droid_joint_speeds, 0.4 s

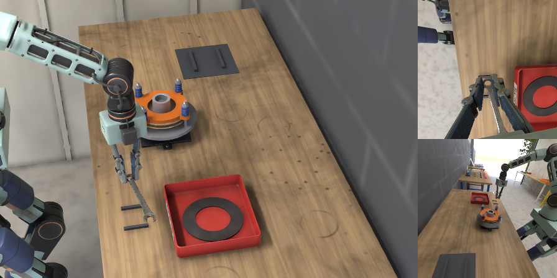R joints 81 35 59 104 -34 61 -111, 407 -282 103, 0 1 -100, 98 21 0, 18. Torso joints 330. Base. Camera 363 -1563 1231, 14 76 -63, 98 -19 -1

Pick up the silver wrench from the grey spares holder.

[0.01, 0.03, 0.01, -0.38, 0.06, 0.31, -0.22, 0.91, 0.000, 0.000, 0.000, 0.000]
